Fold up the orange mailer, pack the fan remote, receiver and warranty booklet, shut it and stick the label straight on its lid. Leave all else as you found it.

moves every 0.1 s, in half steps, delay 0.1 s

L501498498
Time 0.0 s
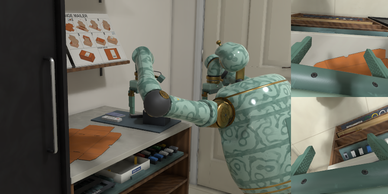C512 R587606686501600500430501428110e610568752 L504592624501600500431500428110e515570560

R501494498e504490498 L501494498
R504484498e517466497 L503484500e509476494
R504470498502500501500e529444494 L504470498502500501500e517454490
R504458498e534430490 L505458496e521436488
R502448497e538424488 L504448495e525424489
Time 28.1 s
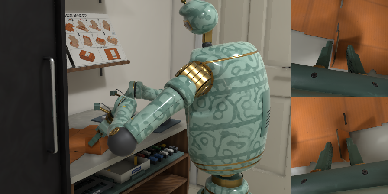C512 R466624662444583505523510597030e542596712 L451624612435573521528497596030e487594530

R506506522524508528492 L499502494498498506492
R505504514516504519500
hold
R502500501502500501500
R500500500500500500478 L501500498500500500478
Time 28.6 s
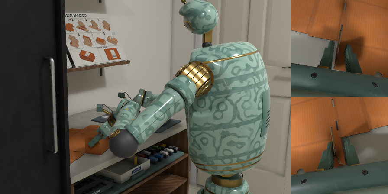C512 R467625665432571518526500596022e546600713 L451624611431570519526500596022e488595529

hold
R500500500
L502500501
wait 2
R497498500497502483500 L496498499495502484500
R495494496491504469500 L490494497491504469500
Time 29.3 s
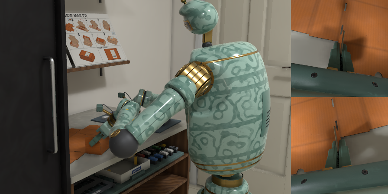C512 R467625665435574518526500596002e545599712 L450624611434573518526500596002e487595530

R496494492488506462500 L486494495489506460500
R502494487488508462500 L487496491488508462500
R506494482489510460500 L488496489487510461500
R508496479488512462500 L488498486485512462500
R512496477485514462500 L488498486485512462500
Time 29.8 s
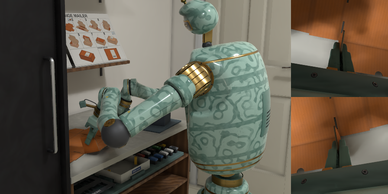C512 R467623663462591514532499595002e537595706 L447622609461591513533500595003e482588532

R513498475484514461500 L489498485485512462500
R514500473484514461500 L489500485484514461500
R514500473483516463500 L488502486483514463500
R516502475483516463500 L489504487482514464500
R515504476481514461500 L489504487482514464500
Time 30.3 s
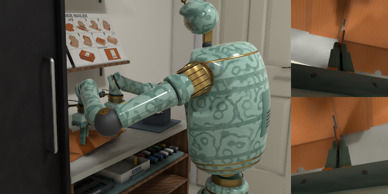C512 R470623656498600502545500589002e527585698 L443622606498600501545500589003e474579541

R514506478480514463500 L488506489480514463500
R511510481478514462500 L489508492479512465500
R511512485479510465500 L489512495478512466500
R507514490479510465500 L490514497476510468500
R502516494479508465500 L490514497476508468500
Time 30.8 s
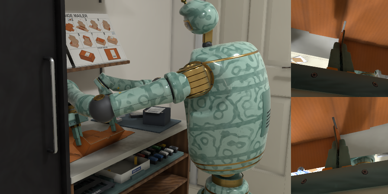C512 R473623652526595484553500585002e523580694 L441622605527595485553499585002e470573553

R498516499479504467520 L490514500478506472520e494474592
R500514500489502482500 L493512500486504485500e501484560
R501508498496502495500
L501496498
hold
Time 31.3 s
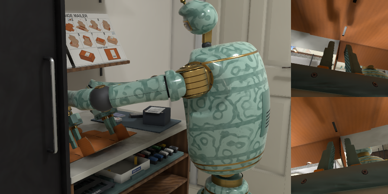C512 R472626651542586472556500583022e519577685 L439625605542586472556500583022e468568571

hold
R500500500500500500500
hold
hold
R491478506500500500508 L491480506500500500508
R479460515502500501534 L478460513502500501534
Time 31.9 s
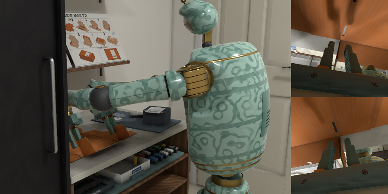C512 R472626651542586472556500583022e519576685 L439625605541587472556500583022e468568571

R465456534506500512500 L456454523509500509500
R455470551511500523500 L440470525516498519500
R444498573521500540500 L417498526528498533500e501492508
R439526587528500550500 L400526526537498544500e498504479
R437536593530500557500 L392536523539498551500e495516462
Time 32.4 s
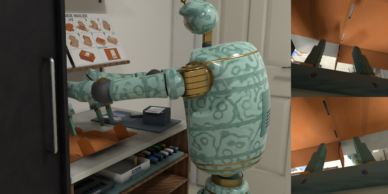C512 R462619662528594480556502583056e518570688 L426618610531594483555497584056e469563578

R438536588529500556500 L396536523539498551500e498524459
R450530572523500547500 L414532519533500544500e500522466
R464530553518500536500 L433530513525500533500e502520477
R480534530512500521500 L462534507515500521500
R493538512 L485536504
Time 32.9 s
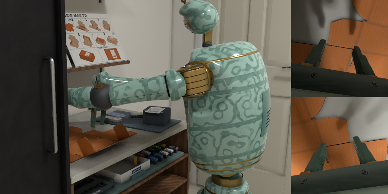C512 R448627682486599502554506584056e525580701 L402626615493599512555493583056e468567572

R500534503 L497534500
R503530500 L500528500502500501500
L500516500
R501508498
hold
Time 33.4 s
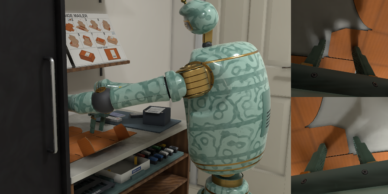C512 R447634684482598504554506584056e526583701 L400633615489598515555493583056e469570573

hold
R494506491 L504504505
R489506485 L506504512
R485506479 L510504517
R487506481 L510504517
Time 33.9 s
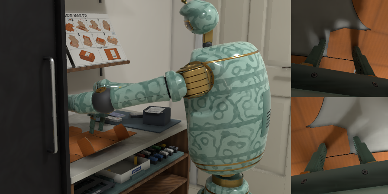C512 R446634683483598505554505584057e526582699 L401633616489598515555494583056e469571573

hold
R496504492 L506502509
R496500492 L504498508
R498494493 L504492508
R498486493 L504484508
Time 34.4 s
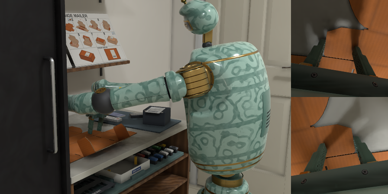C512 R445634681483598505554505584057e524582697 L401633617489598514555494583058e469571572

R497476490 L506476509
R495468486 L507470510
R494466491 L507466508
R492462487 L509462514
R488460479 L513460519
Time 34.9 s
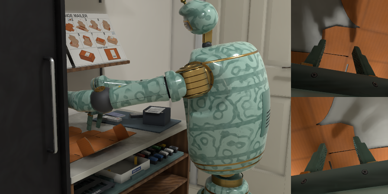C512 R444629680482598504554506584056e523579697 L402628619489598515555493583056e469569571

R482466470495500504500 L520466527504500498500
R480476466492500507500 L524476532511500495500
R487486478494500505500 L513490519513502492500
R492494487496500505500 L503502502511502491460
R487496481492500507500 L498506493509502491460
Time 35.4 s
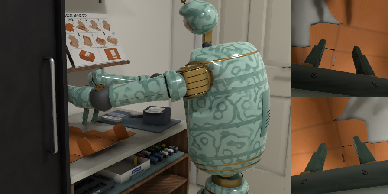C512 R440621673479598500554511584056e520575693 L406620625492597521556487582056e468567570

R480492466486498512500 L498504493508500493460
R475492457481498516500 L498502493505500496482
R473498458480498517494
R471508469481498516500
R471516482482498514494
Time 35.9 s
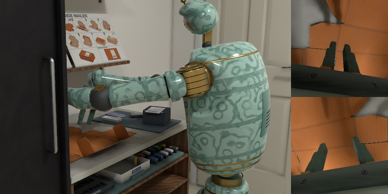C512 R434620665469594488551527582050e520576691 L406622624497596527555480581016e468568571

R478524486486498512500
R485528484489498512496
R489526482493500510500
R492524484496500505500 L502498501500500500536
R495524489498500503500 L505494506
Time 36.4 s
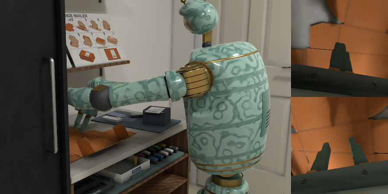C512 R428627660459588477546542578040e521580688 L406622624497596526555480581000e468568571

R499524494 L512490514502500501540
R501518498 L520488527500500503529
L529488538503500502500
L531492545512500497500
L527498542520502490494
